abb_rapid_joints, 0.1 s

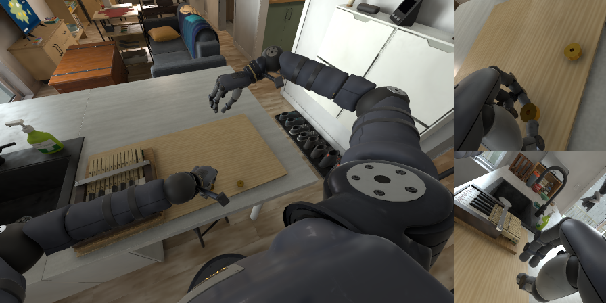R joints 63 71 -60 91 138 -63 -70, 519 -282 1132, 11 42 -90, 24 87 43, 14, tips 15 32 124, 24 61 125, 6 61 126, -10 40 66, -21 39 59. L joints 65 10 -96 110 33 -66 55, 369 -139 940, 0 0 -100, -59 80 0, 9, tips 17 -30 106, 18 -64 108, 7 -44 64, -9 -41 58, -21 -39 52. Torso joints 792. Base. Camera 113 -43 1496, 51 -34 -79, -55 -83 0
T_ROB_R: MoveAbsJ [62.9,70.8,-60.2,90.9,138.0,-63.5,-69.6], vmax, fine, tool0;
T_ROB_R: g_MoveTo 14.2;
T_ROB_R: Set_thumb [15.2,31.9,124.2];
T_ROB_R: Set_index [23.6,60.8,125.4];
T_ROB_R: Set_middle [5.9,61.3,125.7];
T_ROB_R: Set_ring [-10.1,40.5,65.6];
T_ROB_R: Set_little [-21.1,39.5,59.0];
T_ROB_L: MoveAbsJ [64.6,9.7,-96.3,110.1,33.3,-65.6,55.3], vmax, fine, tool0;
T_ROB_L: g_MoveTo 9.2;
T_ROB_L: Set_thumb [17.5,-29.7,106.1];
T_ROB_L: Set_index [17.7,-63.7,107.8];
T_ROB_L: Set_middle [6.5,-44.0,64.2];
T_ROB_L: Set_ring [-9.5,-40.8,57.7];
T_ROB_L: Set_little [-21.0,-39.4,52.3];
Set_torso [791.9];
Set_base [0.0,0.0,0.0];

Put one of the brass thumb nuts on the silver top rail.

T_ROB_R: MoveAbsJ [62.7,70.8,-60.2,90.9,137.9,-63.4,-69.8], vmax, fine, tool0;
T_ROB_R: g_MoveTo 14.3;
T_ROB_R: Set_thumb [15.2,32.2,124.9];
T_ROB_R: Set_index [23.4,60.4,125.2];
T_ROB_R: Set_middle [5.9,61.4,125.7];
T_ROB_R: Set_little [-20.8,39.5,59.1];
T_ROB_L: MoveAbsJ [69.0,15.4,-94.4,110.0,40.5,-61.4,49.4], vmax, fine, tool0;
T_ROB_L: g_MoveTo 0.0;
T_ROB_L: Set_thumb [17.5,-34.4,103.9];
T_ROB_L: Set_index [18.8,-57.3,105.2];
T_ROB_L: Set_middle [6.5,-45.0,62.5];
T_ROB_L: Set_ring [-10.5,-41.6,56.8];
T_ROB_L: Set_little [-21.0,-40.3,51.5];
Set_torso [793.2];
